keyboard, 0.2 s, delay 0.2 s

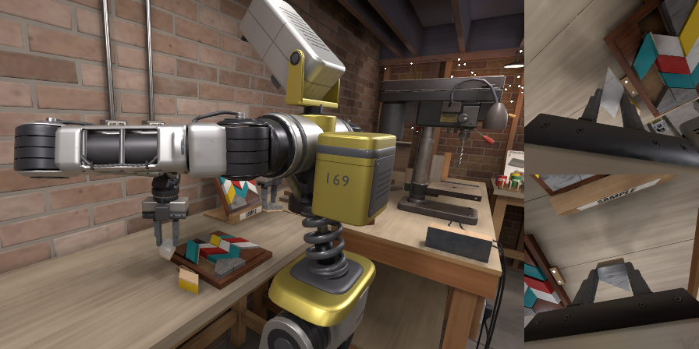R 41 327 1050, 0 100 0, 62 0 79, 49. L -246 341 695, 1 100 0, 100 -1 7, 33. Base. Camera 439, 1 20 98, 100 -4 0

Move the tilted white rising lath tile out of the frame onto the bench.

R> x5 L> a8 f15 s3 x5
